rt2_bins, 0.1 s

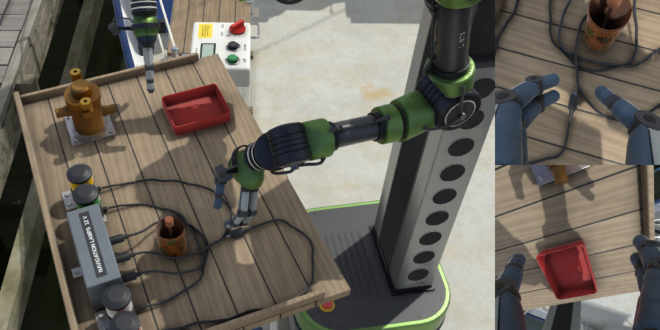R 595 -166 139, 5 6 -100, 2 -100 -5, 126, tips 0 -75 146, 12 74 147, -12 74 147. L 460 267 91, 43 24 -87, 40 -92 -5, 43, tips 0 30 145, 12 -30 146, -12 -29 147. Base. Camera 548 1153 1241, -10 -66 -75, -99 15 0

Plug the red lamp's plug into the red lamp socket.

0 128 128 128 128 128 128 0 128 128 128 128 128 128 128 128 128 124 127 123 122 140 128 168 128 128 128 128 128 128 128 128 128 128 128 128
